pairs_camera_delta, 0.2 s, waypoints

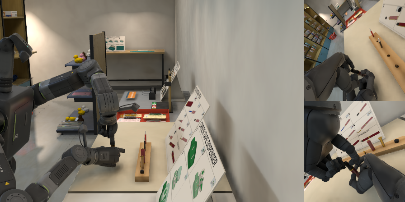R -154 203 1534, 8 8 99, 100 4 -9, 2, tips 18 34 106, 19 58 107, 7 45 63, -10 43 56, -22 41 51. L -159 170 1516, -1 97 23, 14 23 -96, 8, tips 18 -30 106, 18 -64 108, 7 -43 74, -10 -41 66, -22 -39 59. Base. Camera 582, -1 -98 -22

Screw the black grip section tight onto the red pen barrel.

R: position x=-1 y=+3 z=+0 rotation rx=-0.1 ry=+0.0 rz=+0.3 grip=-2 thumb thumb_x=+2 thumb_y=+21 thumb_z=-12 index index_x=+3 index_y=-19 index_z=-13 middle middle_x=+0 middle_y=+0 middle_z=+0 ring ring_x=-1 ring_y=-1 ring_z=+0 little little_x=+1 little_y=+0 little_z=+0 | L: position x=-1 y=-1 z=-1 rotation rx=-0.3 ry=-3.6 rz=-0.6 grip=-1 thumb thumb_x=+0 thumb_y=+0 thumb_z=+1 index index_x=+0 index_y=+1 index_z=+0 middle middle_x=+0 middle_y=-1 middle_z=+0 ring ring_x=+0 ring_y=+0 ring_z=-1 little little_x=+1 little_y=+1 little_z=-1 | base forward=+0 left=+0 turn_left=+0.0
